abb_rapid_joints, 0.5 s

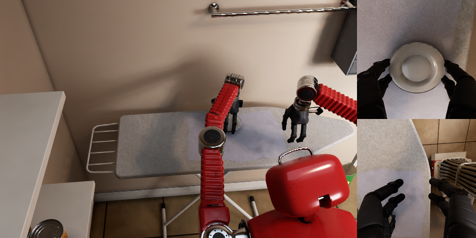R joints 117 34 -79 96 106 -108 -113, 521 -149 1001, 0 1 -100, -100 4 0, 54, tips 18 -35 147, 18 35 147, -18 35 147, -18 -35 147. L joints 110 -1 -88 30 -88 99 21, 711 65 904, 0 0 -100, 98 -17 0, 109, tips 19 64 148, 18 -61 147, -18 -60 147, -18 62 147. Torso joints 271. Camera -333 380 1944, 72 -5 -69, -8 -100 -1
T_ROB_R: MoveAbsJ [116.7,34.3,-78.6,95.6,105.9,-108.2,-112.7], vmax, fine, tool0;
T_ROB_R: g_MoveTo 53.7;
T_ROB_R: Set_thumb [18.4,-34.8,146.7];
T_ROB_R: Set_index [18.4,34.9,146.8];
T_ROB_R: Set_middle [-18.4,34.9,146.8];
T_ROB_R: Set_ring [-18.4,-34.9,146.8];
T_ROB_L: MoveAbsJ [109.6,-1.0,-87.5,29.9,-87.7,98.7,21.2], vmax, fine, tool0;
T_ROB_L: g_MoveTo 108.9;
T_ROB_L: Set_thumb [18.5,63.7,147.6];
T_ROB_L: Set_index [18.4,-61.2,147.3];
T_ROB_L: Set_middle [-18.4,-60.3,147.5];
T_ROB_L: Set_ring [-18.4,62.5,147.1];
Set_torso [271.5];

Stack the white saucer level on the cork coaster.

T_ROB_R: g_MoveTo 54.4;
T_ROB_R: Set_thumb [18.4,-35.3,146.9];
T_ROB_R: Set_index [18.4,35.2,146.9];
T_ROB_R: Set_middle [-18.4,35.3,146.9];
T_ROB_R: Set_ring [-18.4,-35.2,146.9];
T_ROB_L: MoveAbsJ [109.6,-0.8,-87.5,30.1,-87.6,98.7,21.3], vmax, fine, tool0;
T_ROB_L: g_MoveTo 115.7;
T_ROB_L: Set_thumb [18.8,68.2,147.5];
T_ROB_L: Set_index [18.4,-65.4,147.1];
T_ROB_L: Set_middle [-18.4,-64.5,147.2];
T_ROB_L: Set_ring [-18.4,67.2,146.9];
